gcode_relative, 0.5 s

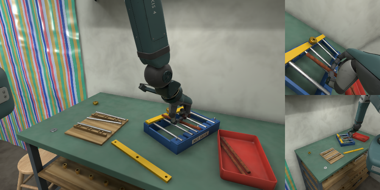R 442 -417 78, 3 -5 -100, 67 -74 6, 0, tips 18 35 106, 20 55 108, 6 45 63. Base. Camera -112 -331 393, 93 8 -36, 9 -100 0

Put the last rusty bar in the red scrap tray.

G91 G1 X-34.2 Y-66.7 Z21.8 A5.3 B-4.2 C-15.3 S0.0
